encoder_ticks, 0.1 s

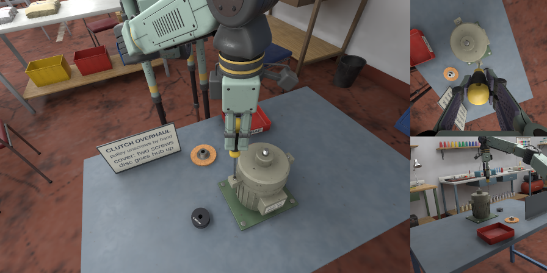R joints 30 113 -77 56 -77 113 -36, 825 1 326, 0 0 -100, 92 -40 0, 31. Torso joints 617. Base. Camera 1074 -124 628, -66 16 -74, 32 95 -8
2395,3335,1169,2685,1174,3334,1641,31,617,0,0,2048

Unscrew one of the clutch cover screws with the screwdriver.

2393,3323,1184,2684,1155,3340,1300,22,617,0,0,2048
